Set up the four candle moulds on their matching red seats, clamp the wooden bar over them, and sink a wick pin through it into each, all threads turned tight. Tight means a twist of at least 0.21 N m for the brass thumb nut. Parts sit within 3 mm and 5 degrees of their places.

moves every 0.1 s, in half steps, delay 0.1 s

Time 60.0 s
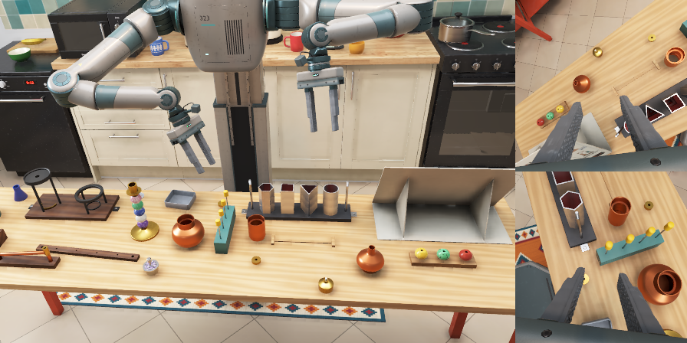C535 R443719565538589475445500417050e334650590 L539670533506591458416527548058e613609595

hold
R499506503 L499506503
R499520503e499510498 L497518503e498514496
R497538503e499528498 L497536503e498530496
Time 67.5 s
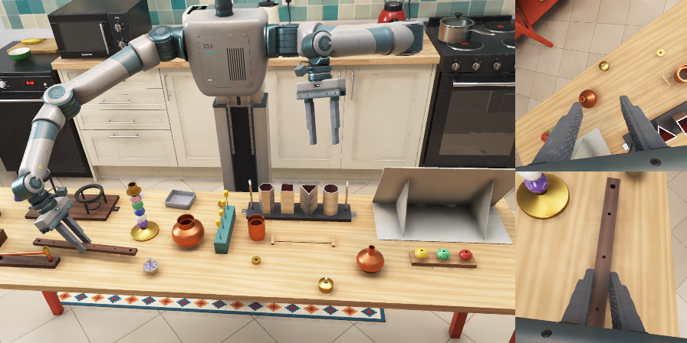C535 R342753516544589491480500402023e319663602 L537670516504591458416526548058e606624587

R502366504
R503366503
R507366506500498500500
R518370516
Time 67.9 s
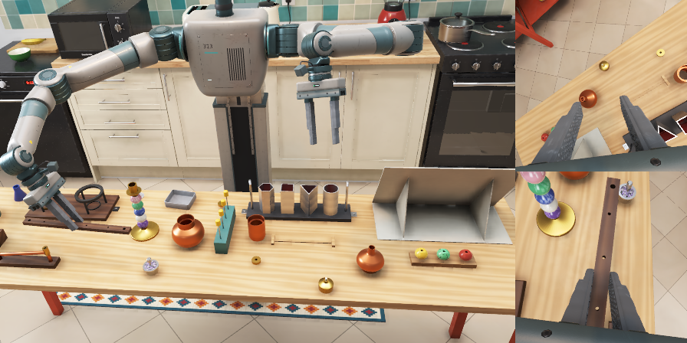C535 R342729516544589491481500402023e315651606 L537670516504591458416526548058e606624587

R533376529
R555396547501498497500e476444538 Le496496495
R576418564
R591450577
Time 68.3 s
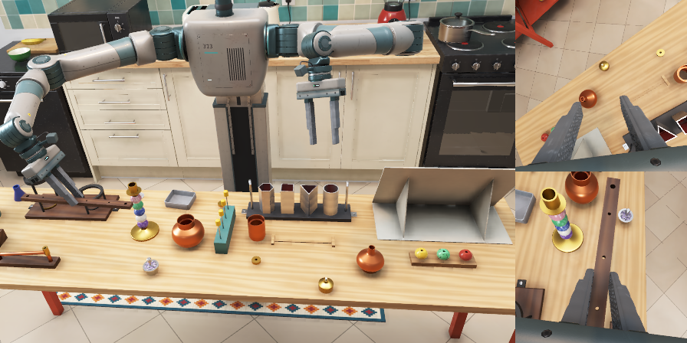C535 R348711521544589491482499402023e311643611 L537670516504591458416526548058e606624587

R600474583502498499500
R608492585
R611500583
R614502579501498497500
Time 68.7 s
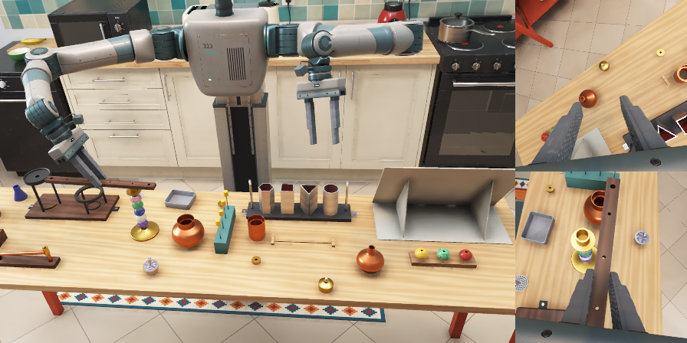C535 R366706535544590492482500402023e306640620 L537670516504591458416526548058e606624587

R619502575e499492503
R621500570499498498500e506488489
R623500566e512488474
R623500562499496498500e520484462
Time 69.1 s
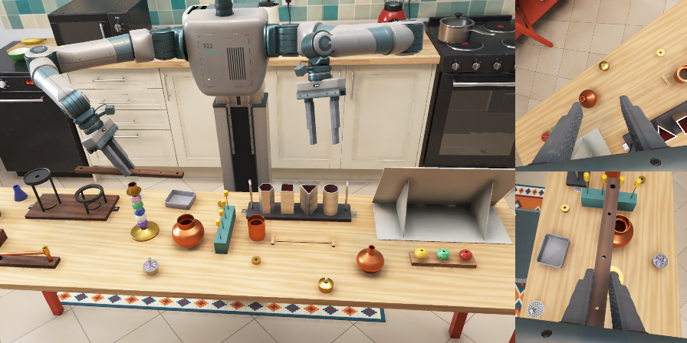C535 R389706549544589492483499401023e306638621 L537670516504591458416526548058e606623587

R626502558e528488447
R628500553e533486438
R629498546e544486424
R629500541e553486416
